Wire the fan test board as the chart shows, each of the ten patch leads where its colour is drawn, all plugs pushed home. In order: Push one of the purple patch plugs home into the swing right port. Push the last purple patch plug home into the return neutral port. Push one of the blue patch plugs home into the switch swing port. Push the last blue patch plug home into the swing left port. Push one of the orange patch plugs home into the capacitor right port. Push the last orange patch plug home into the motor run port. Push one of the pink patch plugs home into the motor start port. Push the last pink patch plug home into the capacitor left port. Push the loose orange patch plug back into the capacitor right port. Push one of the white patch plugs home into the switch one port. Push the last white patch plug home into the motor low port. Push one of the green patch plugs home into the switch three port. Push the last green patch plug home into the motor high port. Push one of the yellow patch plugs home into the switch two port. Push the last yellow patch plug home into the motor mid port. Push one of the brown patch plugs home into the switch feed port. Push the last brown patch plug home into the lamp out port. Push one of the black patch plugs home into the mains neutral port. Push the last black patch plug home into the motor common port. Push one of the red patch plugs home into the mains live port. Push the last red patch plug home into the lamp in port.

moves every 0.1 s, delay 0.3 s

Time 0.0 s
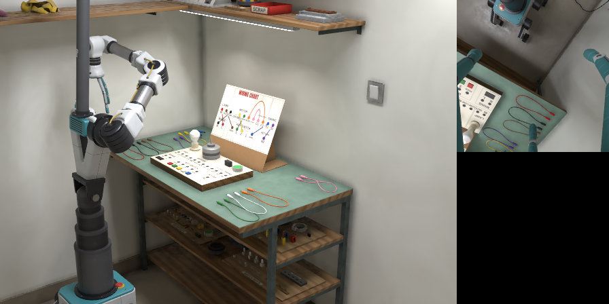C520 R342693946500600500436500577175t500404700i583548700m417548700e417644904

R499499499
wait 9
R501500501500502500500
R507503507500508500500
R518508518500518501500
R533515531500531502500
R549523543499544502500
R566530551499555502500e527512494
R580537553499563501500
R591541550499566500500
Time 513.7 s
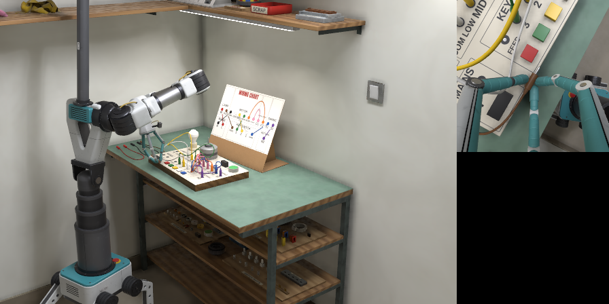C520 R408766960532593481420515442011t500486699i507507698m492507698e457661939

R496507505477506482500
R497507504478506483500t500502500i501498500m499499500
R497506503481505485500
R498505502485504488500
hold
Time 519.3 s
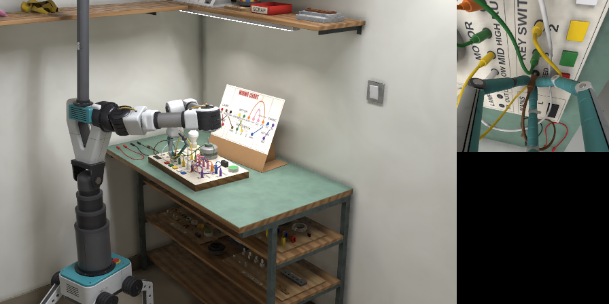C520 R430762963495594535401501483006t500489698i505508698m493504698e474681861

R498504504488500498500e505483534
R498504504488500498500e504486534
R498504502491500499500e503493521
Re501498511
R499504500
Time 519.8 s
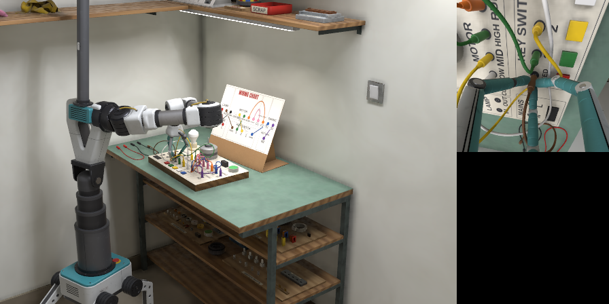C520 R430763963496596527401501483006t500489698i504508697m493504697e476677869

hold
hold
R499502500t500513496i487487494m514491494
R499499500499500500500t500506499i496492498m506496498
R499494501494500499500t500499501i505497501m497501501
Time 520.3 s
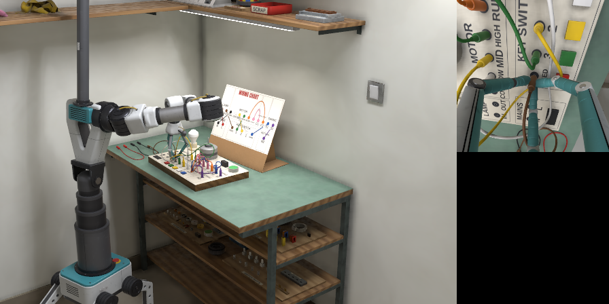C520 R430763964497598519402501483006t500489698i504508697m493505697e476674875

R499488502489500499500t500497502i508499502m494503502
R498483504485500498500t500497501i508500502m494503502
R498481504485500498500i505500501
R498486502490500498500t500499500i501500500m499500500
R498492501
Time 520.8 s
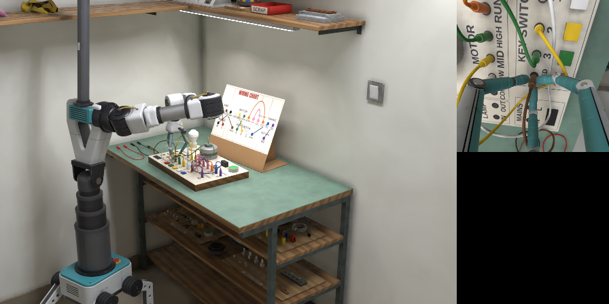C520 R430761963498599511402500483013t500486700i511507699m489507699e476672879

Ri499500500
Rt500503500i497499500m502499500
Rt500506500i495498500m504498500
Ri495498500
Rt500506500i495497500m504498500
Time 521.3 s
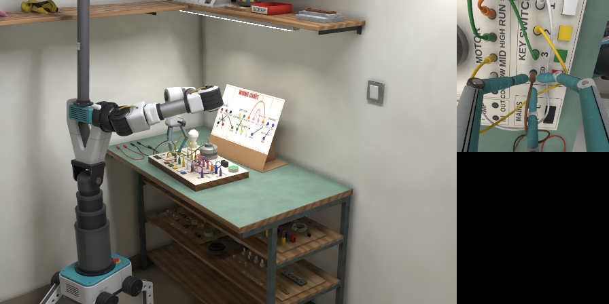C520 R430757963500600500402500483017t500485700i513507700m487507699e475667889

Rt500506500i495497500m504498500
Rt500501499i499499499m504498500
Rt500499499i500499499m504497500
Rt500505499i495496498m503498499
Rt500510497i489493496m507496496
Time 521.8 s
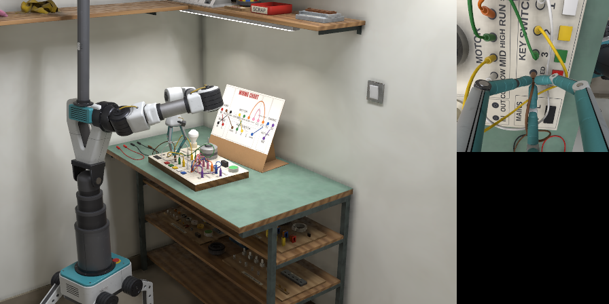C520 R430756963500600500402500483004t500493700i508505701m493504699e475667889

Ri490494497m506497497
Rt500508497m506496497
R499501500
R499504500
R499508500
